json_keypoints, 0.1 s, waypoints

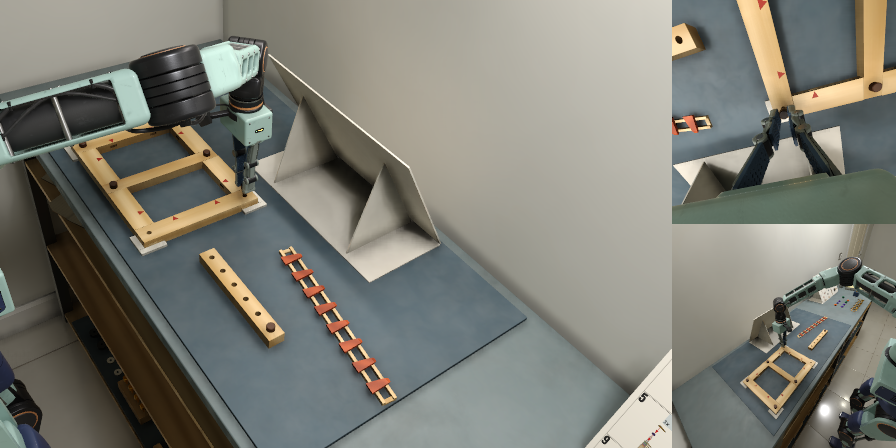R 599 77 69, 0 -1 -100, 1 100 -1, 15. Base. Camera 11 -841 974, 50 54 -68, 79 -61 10
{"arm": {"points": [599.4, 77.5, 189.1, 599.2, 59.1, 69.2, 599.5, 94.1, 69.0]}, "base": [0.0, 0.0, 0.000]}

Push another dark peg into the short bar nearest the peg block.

{"arm": {"points": [598.5, 77.5, 179.1, 599.2, 61.5, 59.2, 599.5, 91.7, 59.0]}, "base": [0.6, 0.2, 0.000]}
